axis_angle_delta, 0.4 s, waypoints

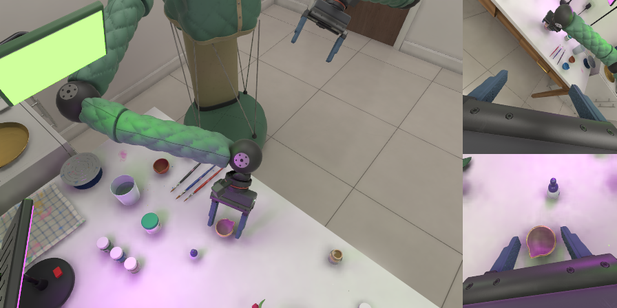R 920 -285 30, 45 -47 -76, -72 -69 0, 73. L 588 123 264, 43 -66 -62, -54 -74 40, 110. Camera 1234 -346 796, -57 17 -81, 35 94 -4

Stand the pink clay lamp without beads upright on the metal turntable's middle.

right position: 0.2 -0.3 -0.8; rotation: 0.51 -0.56 0.65 0.1; gripper: 6.3
left position: 0.0 0.0 0.0; rotation: 0.84 0.27 -0.46 0.1
